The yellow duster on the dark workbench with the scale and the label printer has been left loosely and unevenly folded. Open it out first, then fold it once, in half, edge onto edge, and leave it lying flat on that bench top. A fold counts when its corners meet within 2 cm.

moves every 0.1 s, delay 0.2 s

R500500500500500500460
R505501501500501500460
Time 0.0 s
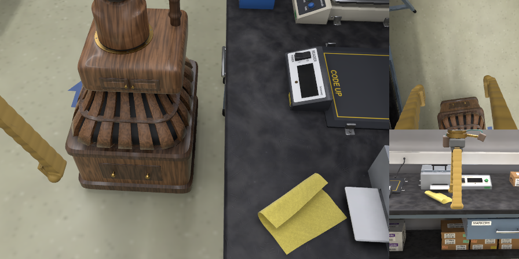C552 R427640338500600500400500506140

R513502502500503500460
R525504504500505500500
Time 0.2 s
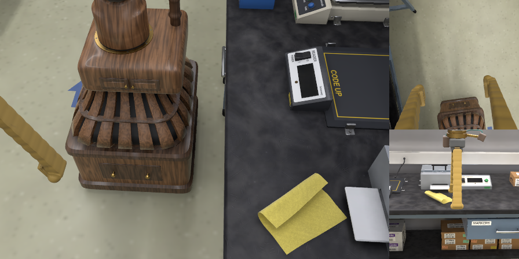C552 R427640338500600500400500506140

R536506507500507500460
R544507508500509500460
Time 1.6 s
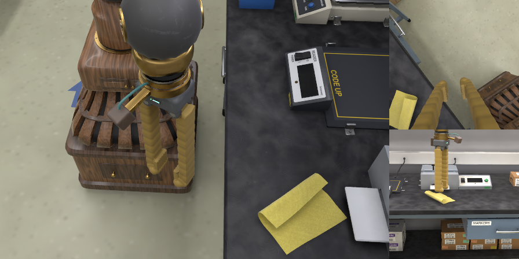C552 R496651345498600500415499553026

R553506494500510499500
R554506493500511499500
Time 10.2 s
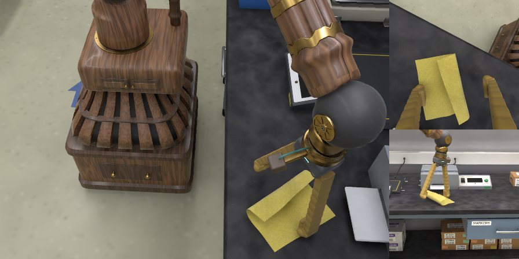C552 R550685348492599514451484586136

R489502484494500497500
R491502485494499497500
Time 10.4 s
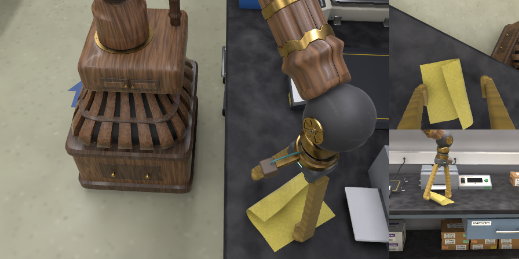C552 R548685345495599511451488586122

R494503491
R498505497
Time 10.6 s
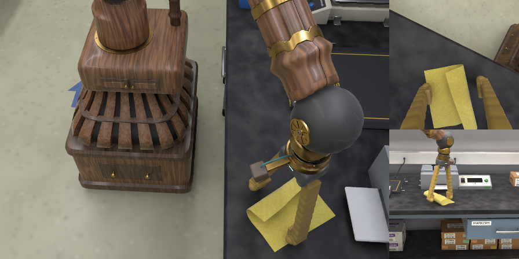C552 R546686342496600508451491587109

R500506500
R500505500500500501482
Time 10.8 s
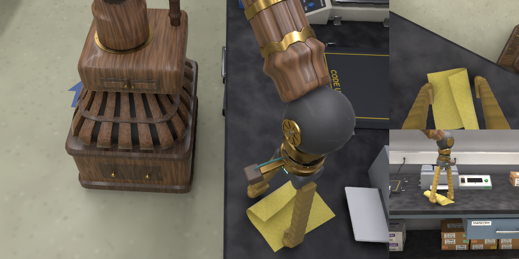C552 R545687340498600505450494586099

R501504498501500501500
R502503497503500502474
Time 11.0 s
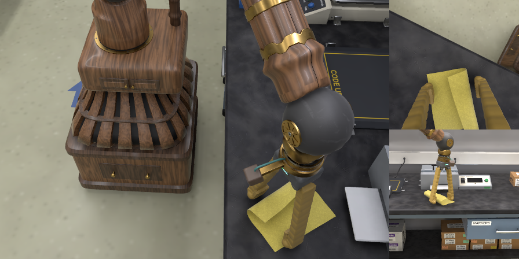C552 R545687340498600505450495586099

R502502496504500503500
R502502496505500503467
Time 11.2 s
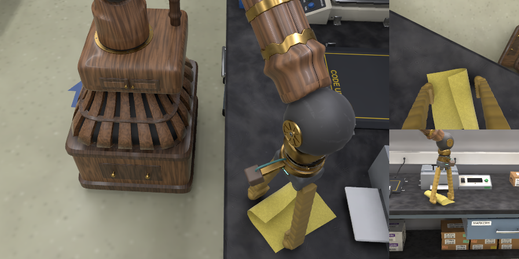C552 R545687339498600505450495586099

R502503496
R502503497504501502470
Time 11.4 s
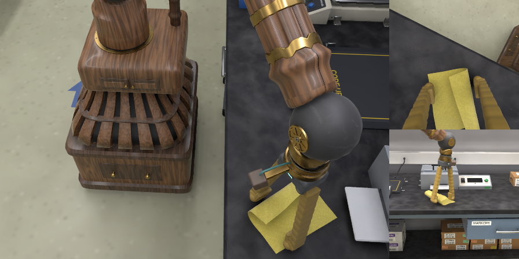C552 R546687338496600507450492586092

R502503497505501503500
R501503498505500503490
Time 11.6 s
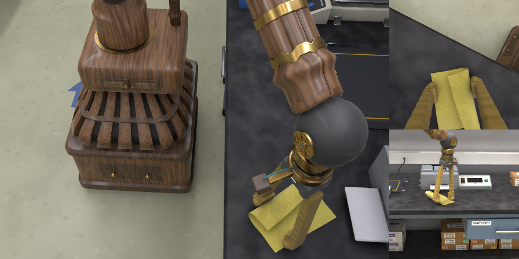C552 R546686337496600508450491586075

R501504498505500503490
R502504497505500503490
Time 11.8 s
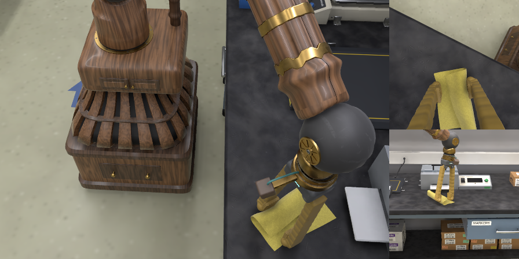C552 R547686336494599511451488586058

R503504496505500503490
R502504496505500503490
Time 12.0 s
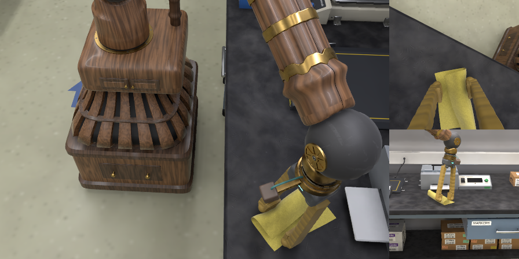C552 R547686336493599512451486586058

R502505495505500503490
R503505495505500503490
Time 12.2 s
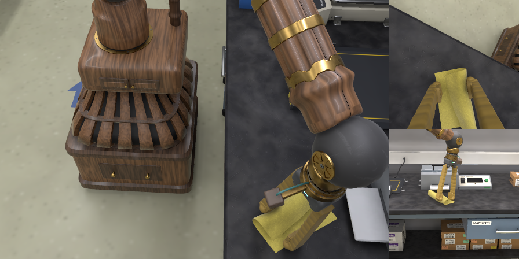C552 R548686335491598515451482585061

R502506497503500502500
R500507500500500500490
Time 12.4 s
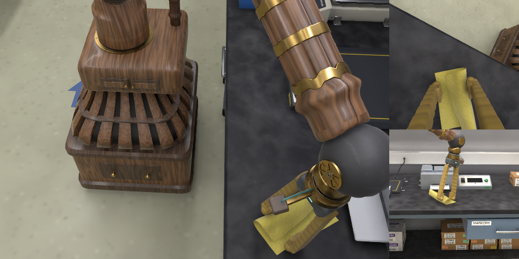C552 R548685333490598518451479585060

R499507501497500498490
R499507501496500498490
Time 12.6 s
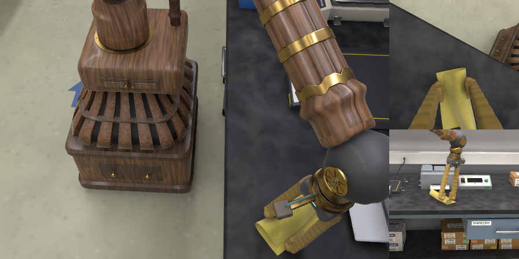C552 R549685333490598518451479585048

R500507502497500498490
R500506502497500498500
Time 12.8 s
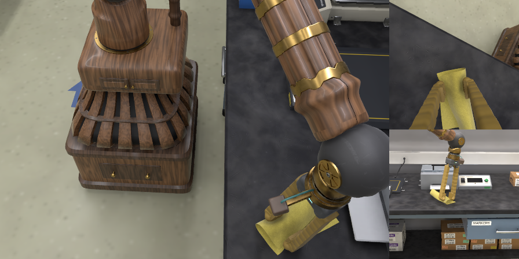C552 R549686333492599515451483586040

R499506501496500498500
R499506501496499498500
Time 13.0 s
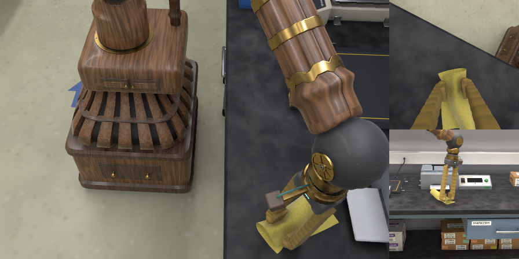C552 R549686333494599512451487586034

R499506501496500498500
R500506501497500498505
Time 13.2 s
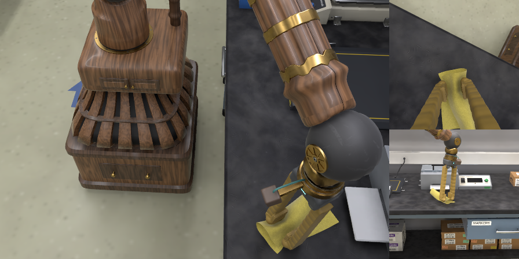C552 R549686333496600508450491586033

R499505501501500500500
R499504502505500503509
